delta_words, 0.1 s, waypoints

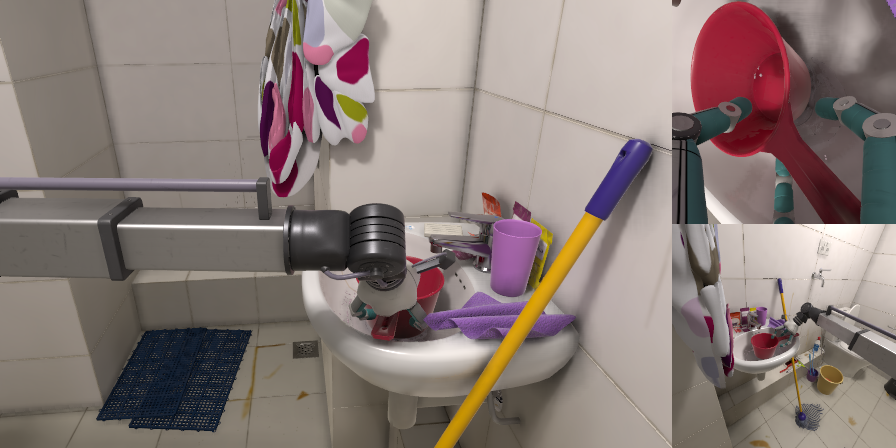R 94 422 629, 20 77 61, -23 64 -74, 66, tips 0 -41 147, 35 20 147, -35 20 146. Camera 1265, 0 40 92, 100 1 0

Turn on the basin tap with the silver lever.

R left 1 up 1 tipaway 0 open 2t500500500i500500500m500500500
